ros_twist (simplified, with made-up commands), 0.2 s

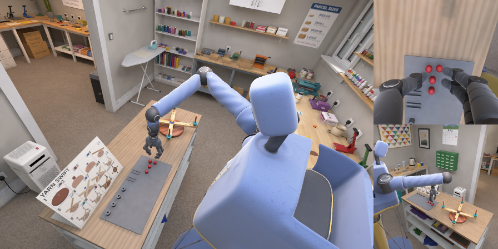R 661 -80 105, 0 0 -100, -92 -39 1, 30, tips 0 -28 176, 15 24 178, -15 24 178. Base. Camera 89 475 1093, 40 -65 -65, -78 -61 13

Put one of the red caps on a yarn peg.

twist: {linear: {x: -0.014, y: 0.086, z: -0.028}, angular: {x: -0.01, y: 0.01, z: -0.09}}
gripper: {position: 0.032}
thumb: {thumb_x: 0.000, thumb_y: -0.020, thumb_z: 0.007}
index: {index_x: 0.000, index_y: 0.016, index_z: 0.003}
middle: {middle_x: 0.000, middle_y: 0.018, middle_z: 0.003}
cmd_vel: {linear: {x: 0.000, y: 0.000}, angular: {z: 0.00}}
